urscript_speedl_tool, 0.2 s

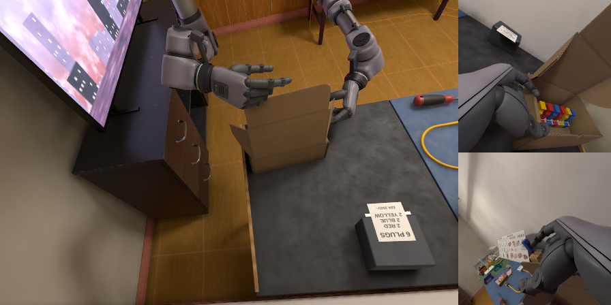R 27 360 408, 91 28 29, 34 -16 -93, 42, tips 15 8 125, 24 86 126, 5 44 74, -11 40 66, -27 37 59. L 156 603 478, -93 33 -16, -21 -13 97, 32, tips 15 -14 124, 23 -78 126, 5 -43 74, -11 -40 66, -27 -37 60. Base. Camera 700, -17 83 53, 98 20 0

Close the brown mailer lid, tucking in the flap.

speedl(in_tool([-0.011, -0.052, 0.013, -0.04, -0.04, -0.20]), a=5) # right
rq_move(134) # right
set_thumb([0.000, 0.000, 0.000]) # right
set_index([0.000, 0.000, 0.000]) # right
set_middle([0.000, 0.000, 0.000]) # right
set_ring([0.000, 0.000, 0.000]) # right
set_little([0.000, 0.004, 0.005]) # right
speedl(in_tool([0.000, 0.000, 0.000, 0.00, 0.00, 0.00]), a=5) # left
rq_move(166) # left
set_thumb([0.000, 0.000, 0.000]) # left
set_index([0.005, -0.003, -0.001]) # left
set_middle([0.000, 0.000, 0.000]) # left
set_ring([0.000, 0.000, 0.000]) # left
set_little([0.000, 0.000, 0.000]) # left
set_base([0.000, 0.000, 0.00])
